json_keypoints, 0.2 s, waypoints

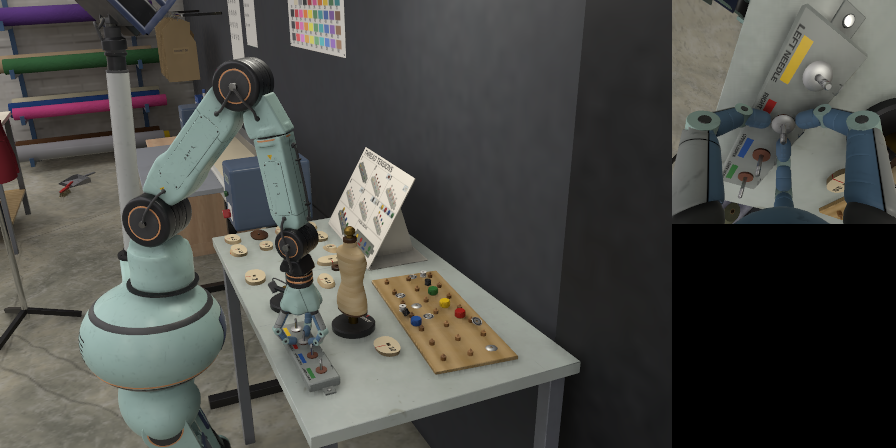R 263 -192 25, 0 0 -100, 100 -1 0, 31, tips 0 -24 132, 20 11 132, -20 11 132. Base. Camera -77 -1394 782, 32 88 -35, 93 -35 -5
{"arm": {"points": [263.4, -191.8, 145.1, 237.7, -191.4, 25.1, 288.7, -191.9, 25.0], "thumb": [0.0, -24.5, 132.5], "index": [20.0, 11.2, 132.4], "middle": [-20.3, 11.2, 132.4]}, "base": [0.0, 0.0, 0.000]}

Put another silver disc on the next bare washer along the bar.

{"arm": {"points": [263.5, -192.0, 145.8, 235.6, -191.5, 25.8, 291.0, -192.1, 25.7], "thumb": [0.0, -26.0, 132.4], "index": [22.5, 12.8, 132.4], "middle": [-22.8, 12.7, 132.4]}, "base": [-0.4, -0.3, -0.001]}
